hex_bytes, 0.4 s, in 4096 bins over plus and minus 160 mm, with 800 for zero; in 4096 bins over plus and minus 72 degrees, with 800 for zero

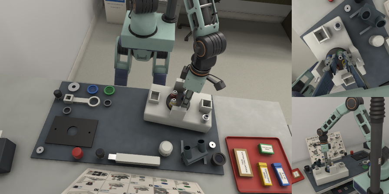R 197 623 410, 0 100 0, -40 0 -92, 23. Base. Camera 767, 4 83 56, 100 -5 0

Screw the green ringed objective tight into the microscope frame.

7FC7F88018027FBD42DDB800800800
